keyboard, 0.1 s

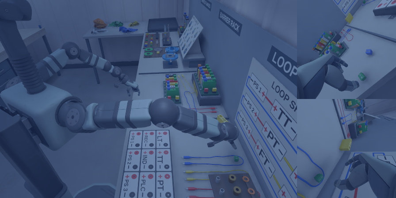R 350 685 562, 47 88 -9, 18 0 98, 33, tips 13 8 104, 13 71 105, 5 37 62, -8 34 55. L -146 705 1018, 0 100 -1, -100 0 -4, 33, tips 13 -8 104, 12 -70 105, 5 -37 62, -8 -33 55. Base. Camera 796, -4 59 80, 100 7 0

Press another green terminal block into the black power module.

R> d7 f9 s5 l1 L> d1 f4 s1
